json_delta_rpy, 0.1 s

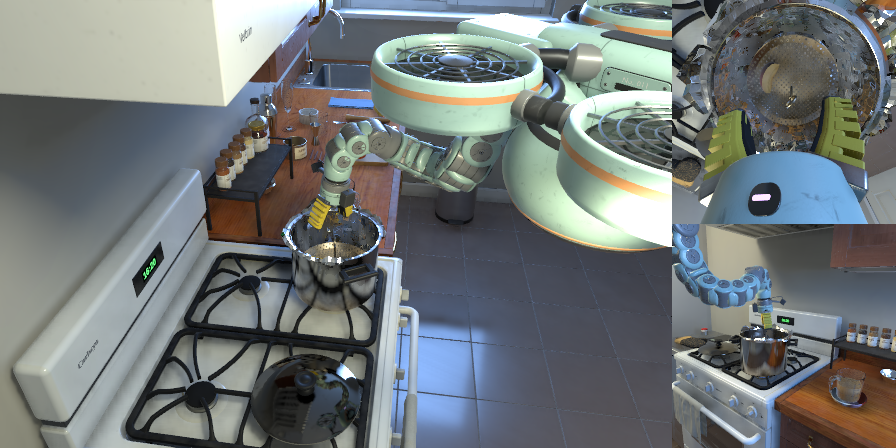R 534 194 239, 12 6 -99, 11 -99 -5, 69. Camera -377 854 971, 67 -50 -55, -60 -80 0

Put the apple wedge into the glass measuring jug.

{"arm": {"position": {"x": 1.6, "y": 1.8, "z": -2.7}, "rotation": {"roll": 0.4, "pitch": 0.9, "yaw": -6.8}, "grip": 0.77}}
